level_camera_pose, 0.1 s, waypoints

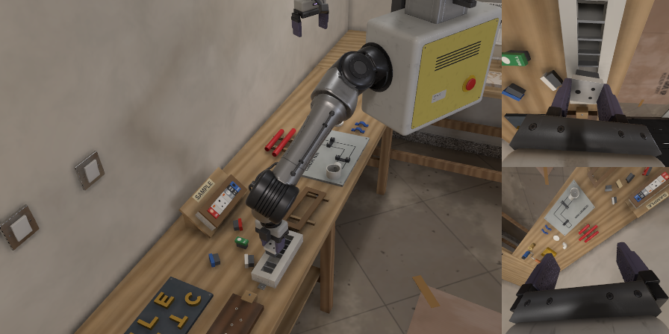R 147 578 1504, 0 100 0, -87 0 -50, 94. L -28 1111 1038, 0 100 0, 80 0 -60, 44. Base. Camera 1208, -6 60 79, 100 9 0
R537644626500600500413500450094 L493778509500600500580500440044 B500500500

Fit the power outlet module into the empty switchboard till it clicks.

R537645626 L494780508500600500588500452033
